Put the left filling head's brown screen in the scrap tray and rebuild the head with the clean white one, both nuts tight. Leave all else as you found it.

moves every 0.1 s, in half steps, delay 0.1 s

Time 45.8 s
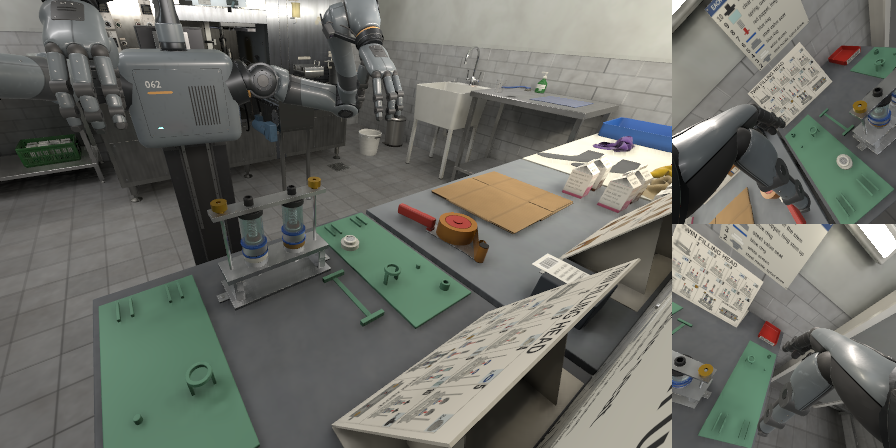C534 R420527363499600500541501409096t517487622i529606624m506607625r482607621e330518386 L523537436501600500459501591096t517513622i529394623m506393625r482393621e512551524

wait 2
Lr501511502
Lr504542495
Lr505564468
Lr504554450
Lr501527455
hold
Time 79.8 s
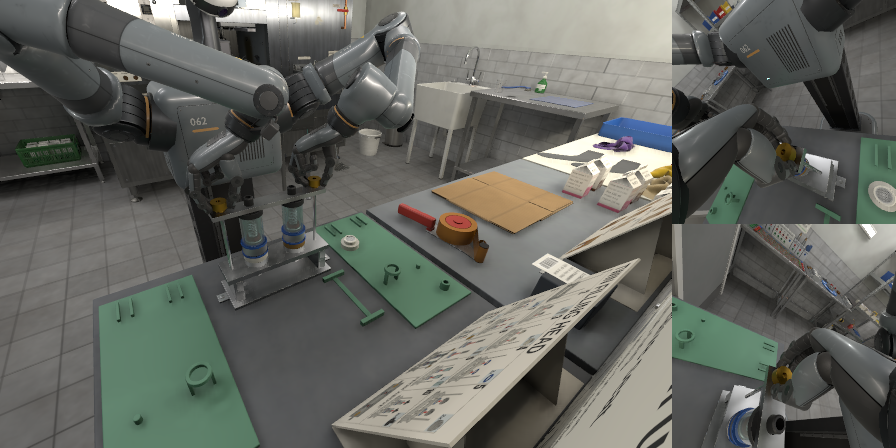C534 R447570373500600501407500463022t518528623i525568625m506566624r487542556e394494358 L491569402501600500600499491022t516472623i525433624m506434624r486457556e538502474

R500498502498384500500e450488506 L500498502500384502500
R500498502498388498500t499509498i500493499r500501500 L498498502498388500500t503491499i500506499
R500498500498406498500t500504499i500497499m500498499 L498496502498408500500t501496499i500502499m500502499
R500498500498430498500t500499500i500500499m500499500r500499500 L498496502498432500500t499500500i500499500m500499500
R500498500498462498500t501498500i500501500m500501500r500499500e461502503 L500498500500462500500t500501500
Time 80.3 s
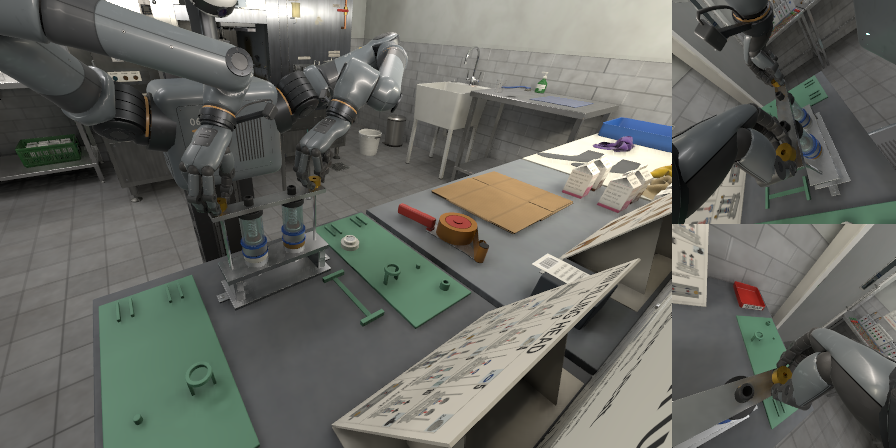C534 R447570374499600501478500403023t517528623i525568625m506567624r486543556e381492359 L491569402500600500564500577023t516473623i525433624m506434624r486457556e538513500

R500498500498486498500t500498500i500502500m500502500 L500498500500486500500t500501500i500498500m500498500
Rt500498500i500502500m500503500 Lt501502500i500497500m500497500
Rt500495500i500504500m500504500r500500501 Lt501503499i500496500m500496500
Rm500505500r500499505 Lr500500501
Rt499496500i500502500m500503500r500499507 Lt500503500m500497500r500501505
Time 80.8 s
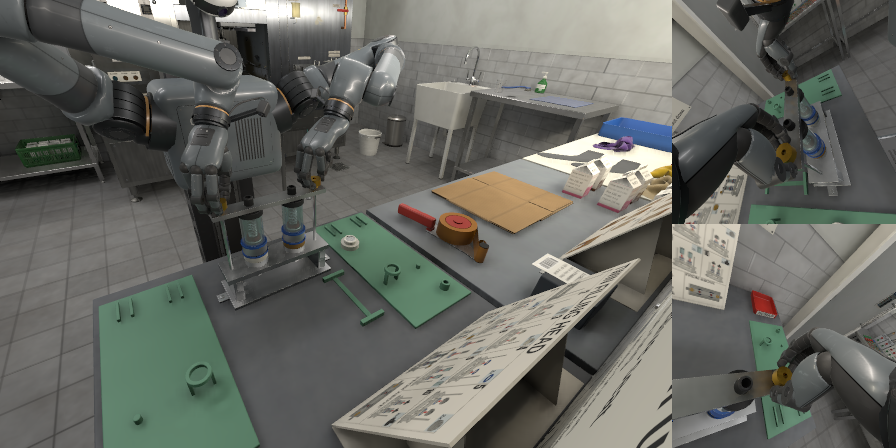C534 R447570374500600500489500401031t518524623i526572625m506571624r487542557e376493359 L491569402500600500555500584030t516476623i526429624m506430624r486457556e537514503

Rr500499507 Lr500503506
R500500500500518500500r500499505 L500500500500518500500t500502501i500499500m500498501r500502507
R502500500500542500500t500499500r500500503 L500500500500540500500r500501505
R502500498502572500500r500500502 L502502500500572500500r500500504e516492454
R502502498502600498500e570494504 L502502498500600500500r500500503
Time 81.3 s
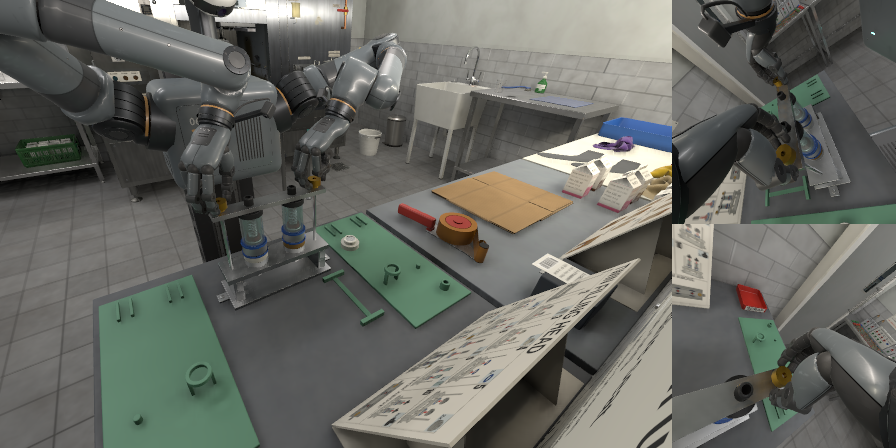C534 R447570374500600500468500405035t517521623i526573625m506573624r487540565e381492359 L491568403501600500571499570036t516479623i526427624m506427625r487460564e538513500

R500502498500614500500r500500501 L503502496500614502500
R498500498500616500500 L501500496500618502500
R498500498500616500500e526514492 L496500497500618500500
R498500500500618498500 L496500499500618500500e494482385
R498500500500618498500 L498500500500618500500
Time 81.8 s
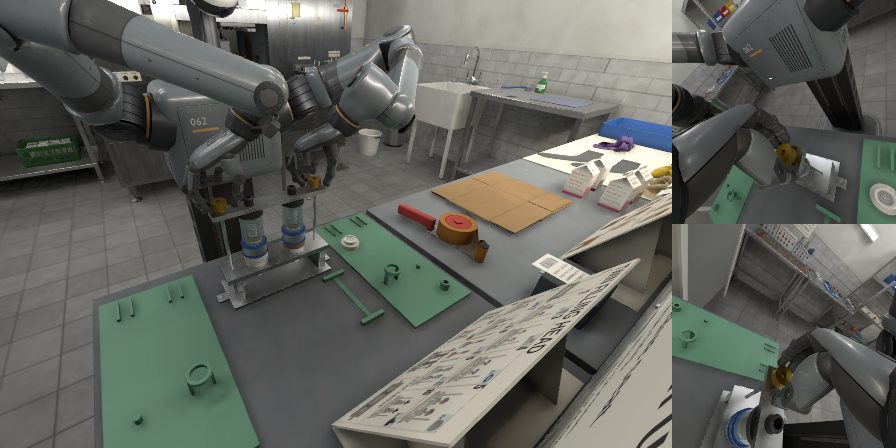C534 R447570373500600500402500482036t517521623i526573625m506573624r487540567e394493359 L491569402500600500596500472036t516479623i526427624m506427625r487460567e542508475

R498500500500618498500e471516483 L500500500500618500500e475480398
R498500498502616498500 L500500500498618498500
R496500499502616498500e439510489 L500500500498618498500e466480425
R496500499500618498500 L498500500498618498500
R498500502500618498500 L500500502498620498500e467480456
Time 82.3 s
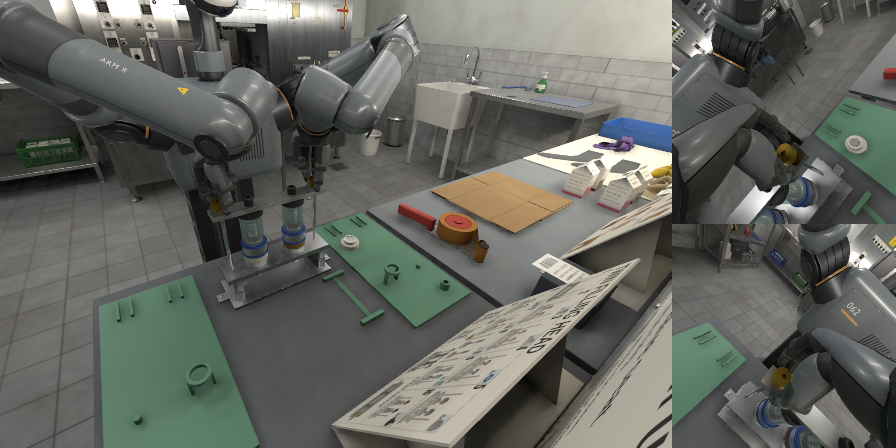C534 R447570373499600500439500579036t517521623i526573625m506573624r487540567e386497355 L491569402499600500518500402036t516479623i526427624m506427625r487460567e535504450

R498500502500618498500e396526504 L500500502498618498500e453452478
R500500502500618498500 L502500500498618498500e447432501
R498498502498616498500e383542518 L502498502498618498500e451434522
R498498502498616498500 L502498502500618500500e475454536
R498500502498616498500e390552538 L502500500500616500500
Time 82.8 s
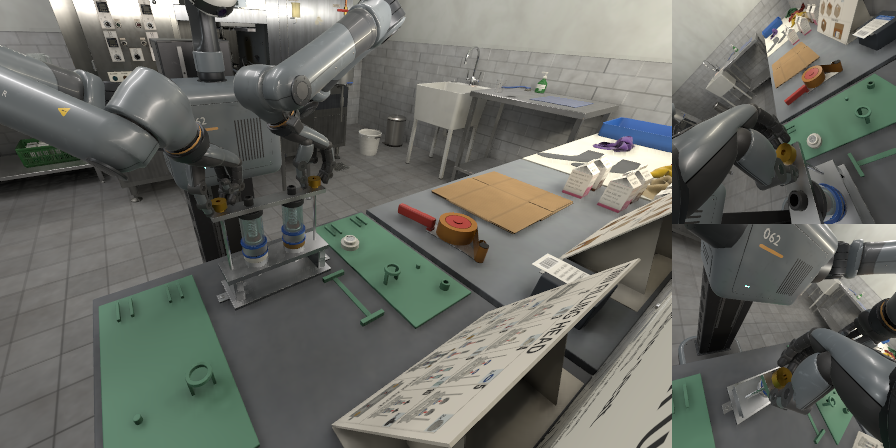C534 R447570373499600500543501590036t517521623i526573625m506573624r487540567e359503357 L491569402500600500420500439036t516479623i526427624m506427625r487460567e524492447

R502500502498614498500i500499500 L502500500500614500500t500499500m500502500
R502500500500596498500t500506500i499493500m500494500 L502500500500594500500t500493500i499506500m500507500e524502561
R502498500501570496500t500511501i499488500m500489501 L502500500500568500500t500488500i499511500m500512500
R500498500500540498500m500489501 L500500500500540500500i499511500m500506500
Rt500502499i500499499m500500499 Lt500502500i500505500m500506500
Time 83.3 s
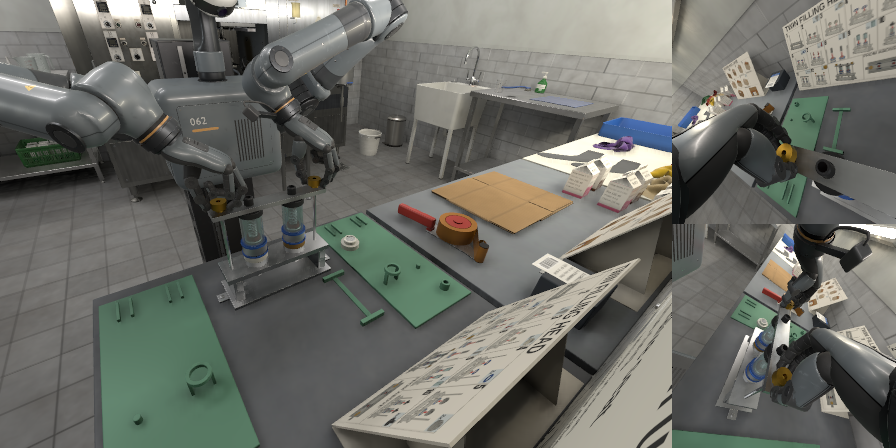C534 R447570373501600500596500527024t517526624i525567625m506566625r487540567e338513367 L491569402500600500402500520024t516474624i525433625m506435625r487460567e528490460

R500502498500488500500t501507497i500497498m500500498r500500497 L502500498500488500500t500497499i500501499m500502499
R500502500500464500500t502512496i500495498m500498497 L502500500500462500500t501491497i500503498m500504498r500500498
R500500500500432502500t501511497 L498502500500432500500t502484496i500504498m500505497r500500497
R500498500500404502500t501512497i499493498m500495498r500500497 L500500500500404500500i500505498e470492438
R502498500502390502500i499492498r500500497 L502500500500390500500i499507499m500506498r500500497
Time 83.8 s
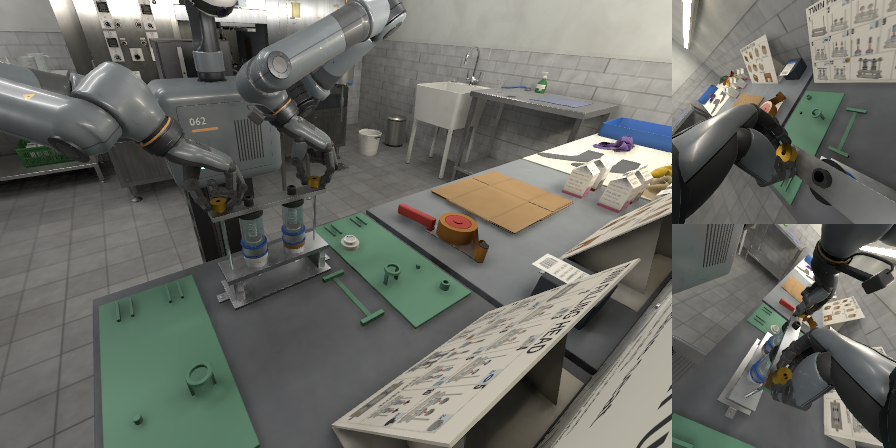C534 R446570373500600499582501557023t517528623i525567625m506567624r487540564e341512365 L491569402500600500401500486022t516473623i525433624m506435625r487460564e526490456

R502498502502384500500 L502500500500384498500r500500497
R502498502500382500500m500495499r500500497 L502500500500382500500e497512471
R502498502500382500500 L502500500500382500500r500500497
R501498504498382502500 L502500502498382500500
R501498504498380502500r500501498e604482488 L502500502498382500500e525514521
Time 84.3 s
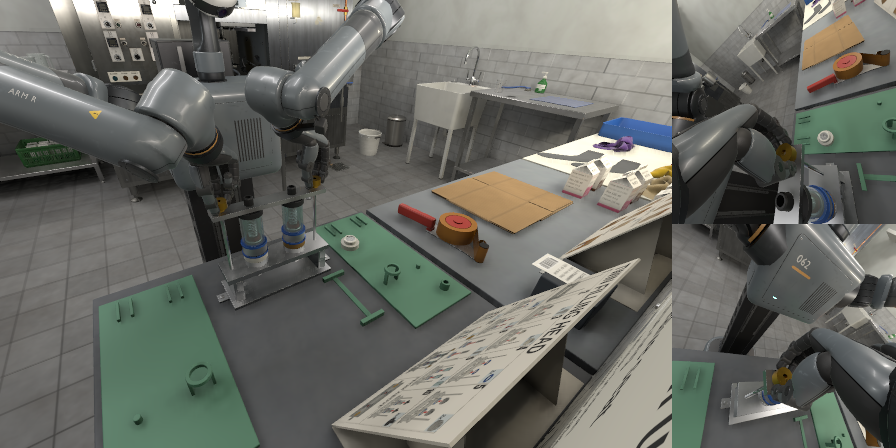C534 R447570373500600501488500599022t517527623i525566624m506565624r487540559e366507353 L491569402500600500466500406022t516473623i525434625m506435625r487460560e523492446

R501498504498382502500 L502500502500382500500r500499498
R501498504498382500500e582480506 L502500502498380500500e531510552
R501498504498382500500r500501499 L502500502498380502500
R499496504498382502500e552478517 L502500502498382502500r500499498e544528585
R501498504496380501500e537452535 L502500502498380500500e548544600
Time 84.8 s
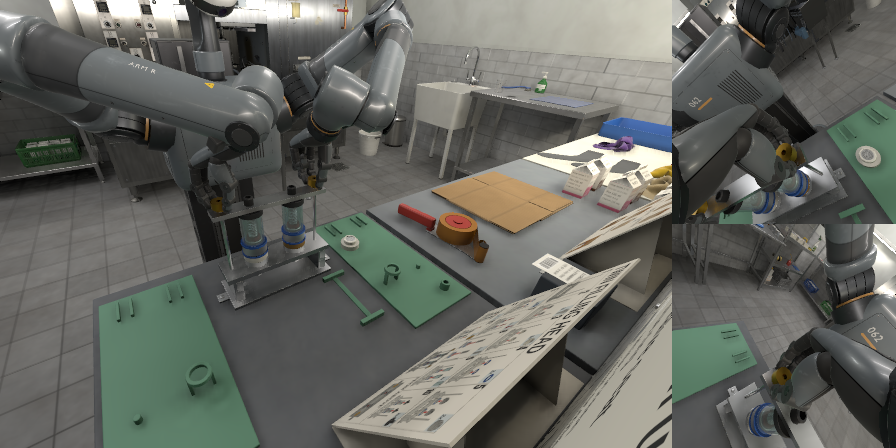C534 R447570373501600501406500534022t518527623i525566624m506565624r487542557e389503351 L491569402501600500568500427022t516473623i525434625m506436625r487459558e531495456

R501498504496382499500e517434552 L502500502498382500500e540548610
R499496504498382500500e495446542 L501500504498382500500
R500496502498382500500t498511497r500501499 L500500502498380500500e513548620
R500498502498382500500 L500500502498382500500
R500496502498384498500e435494503 L502500502498384500500
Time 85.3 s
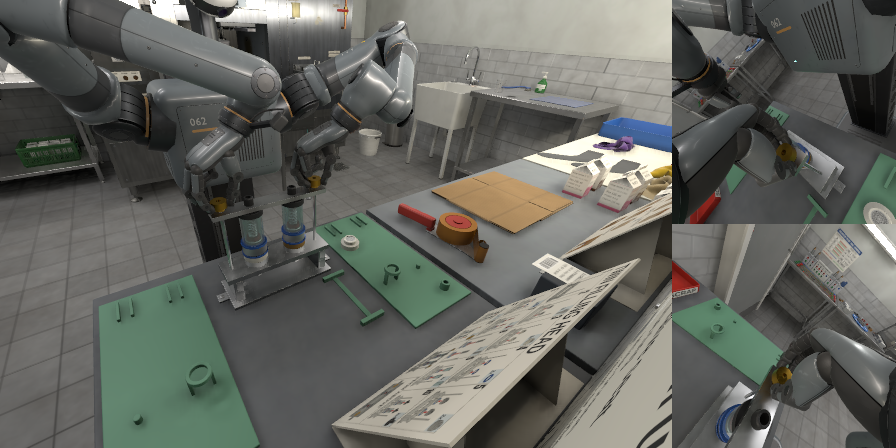C534 R447570373499600501427500432022t518528623i525567625m506566624r486543557e392492359 L491569402501600501596499528021t516473623i525434625m506436625r487458556e540506484

R500496502498398498500t500505499i500496499m500497499 L500500502498400500500t501494499i500504499m500503499
R500496502496422497500t501500500i500499500m500499500r500499501 L500498502496424499500t500501500i500501500m500501500
R500496500498452498500t501499500i500501500m500501500 L500498502498452500500t500501500i500499500m500499500
R502498500498480498500t501498500i500501500 Lt500502500i500498500m500498500
R502498500t500498500i500502500m500502500 L500500500500496500500t500502500i500498500
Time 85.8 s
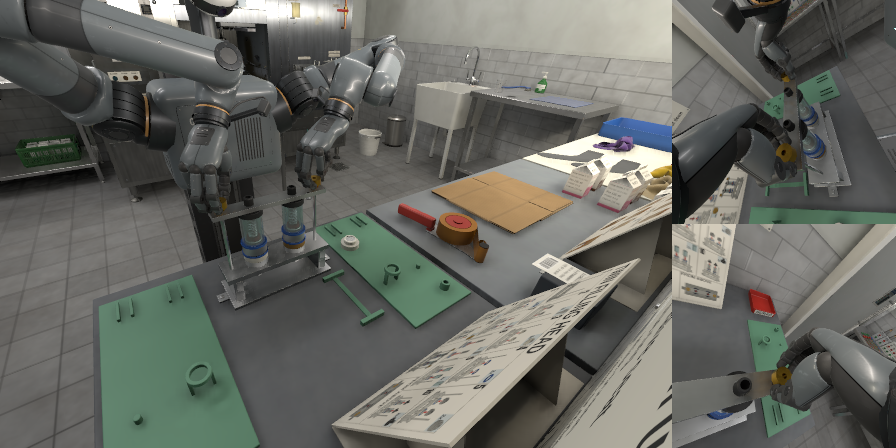C534 R447569374500600500488500401025t518527623i525569625m506567624r487542557e377493359 L491568402500600500555500583025t516474624i525432625m506434625r487458556e538514502

Rt500497500i500502500m500503500 Lt500503500i500497500m500498500
R502500498500500500500t499495500i500504500m500505500r500499503 Lt500505500i500495500m500493500r500501504
R500500500m500505500r500499505 Lt501504500m500494500r500502506
Rm500503500r500498506 Lr500501508
Rr500499506
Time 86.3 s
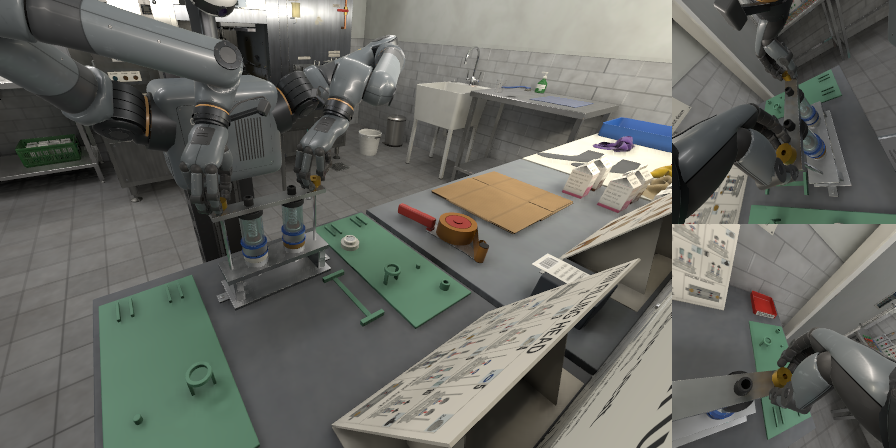C534 R447569374500600500489500401035t518522623i526573625m506573625r487541561e377493359 L491568402500600500555500584035t516479624i526427625m506427625r487460561e537514502

R500500500500512500500 L500500500500512500500r500500504
R500500500500532498500t499499500r500500503 L500500500500532500500
R500500498500562498500e552488507 L502502500500562500500r500500502
R500502498502592500500 L502502500500592500500r500500501e518482434
R502502498502612500500 L502500498500612500500
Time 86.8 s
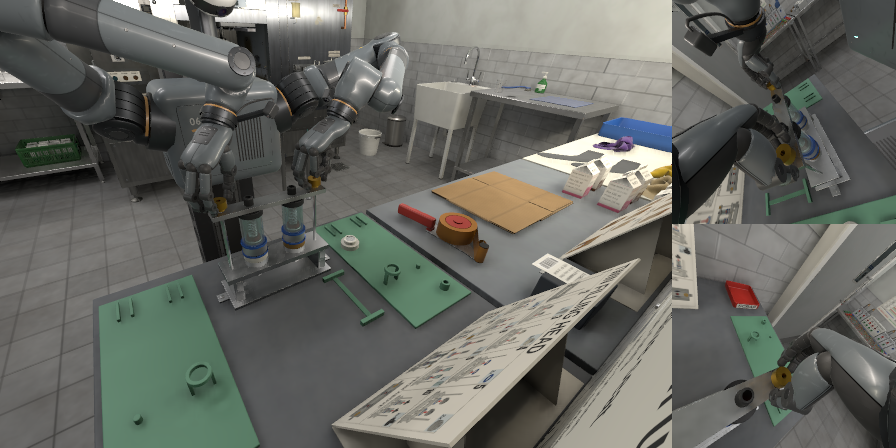C534 R447569374501600500456500410036t517521623i526573625m506573625r487540566e382491360 L491568403501600500580499561036t517480624i526427625m506427625r487460566e538512498

R500502498500616500500e553508497 L501500496500618502500
R498500498500618500500 L499500496500618502500
R496500499500616498500e512516490 L496500497500618500500e498480386
R496500499500616498500 L496500499500618500500
R498500500500618498500e476516486 L498500500500618500500e479484397
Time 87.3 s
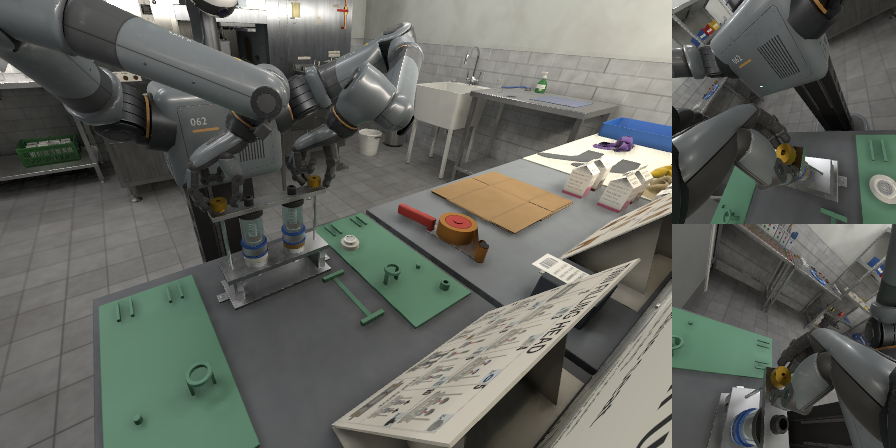C534 R447569374500600500400500497036t517521623i526573625m506573625r487540566e394493358 L491568402500600500590500457036t517480624i526427625m506427625r487460567e541507471

R498500500502618498500 L500500500498618498500e469478409
R498500500502616498500 L500500500498618498500
R498500500500616498500e428512492 L500500502500618498500e468484438
R498500500500618498500 L500500502500618498500
R498500500500618498500 L500500500498616498500e460462473
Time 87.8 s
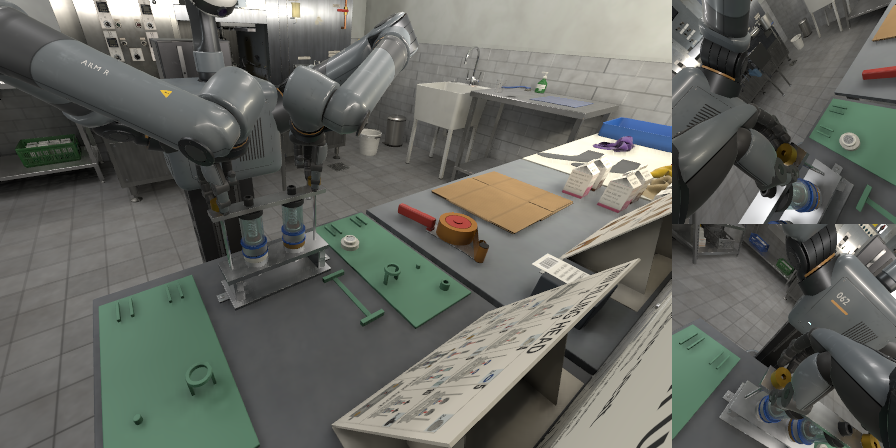C534 R447569373500600500452500588036t517521623i526573625m506573625r487540566e383497355 L491569402499600501502501400036t517480624i526427625m506427625r487460567e534503448

R498500502500616498500e389530509 L502500500498616498500e446432497
R498500502500618498500e382544514 L502498502498618500500e453434516
R498500502498618498500 L500498502498618500500e469448535
R500500502498616498500e388548535 L502498500498618500500
R500498502498614498500 L504498501500616500500
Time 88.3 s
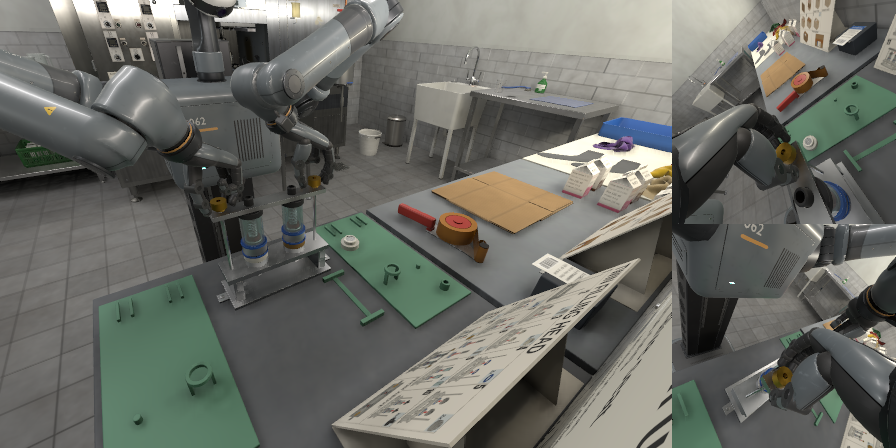C534 R447570373499600500557501582036t517521623i526573625m506573625r487540566e355505359 L491569402500600500412500452036t517480624i526427625m506427625r487460567e523491448

R500500500500604498500t500504500i499494499m500495500 L502500500500602500500t500495500i499507500m500506500e523500563
R502498502501578496500t500510500i499488499m500489500 L502500502500578500500t500489500i499512499m500512499
R502498500500550498500t500511500i499489500m500489500 L500500500500550500500t500497499i500502499m500502499
Rt500502500i500499500m500500499 L500500498500522500500t501493499i500503499m500503499r500500499
R500500498500496500500t501504499i500499499m500501499r500500498 L500500498500494500500t501489497i500505498m500502498r500500497
